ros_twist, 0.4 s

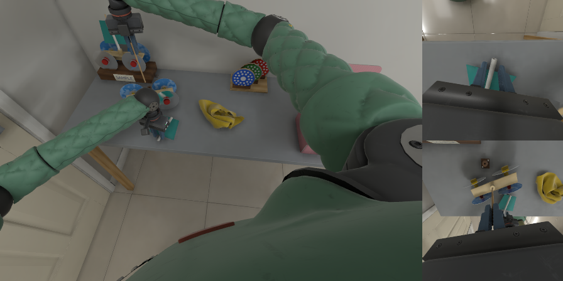R 884 -96 296, -5 1 -100, -34 -94 0, 5. L 666 -57 28, -3 3 -100, 74 68 0, 25. Base. Camera 129 -34 750, 48 -25 -84, -46 -89 0

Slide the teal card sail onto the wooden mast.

right_twist: {linear: {x: -0.014, y: 0.004, z: -0.033}, angular: {x: 0.00, y: 0.00, z: 0.00}}
right_gripper: {position: 0.006}
left_twist: {linear: {x: -0.001, y: 0.000, z: -0.028}, angular: {x: 0.01, y: 0.00, z: 0.01}}
left_gripper: {position: 0.022}
cmd_vel: {linear: {x: 0.000, y: 0.000}, angular: {z: 0.000}}
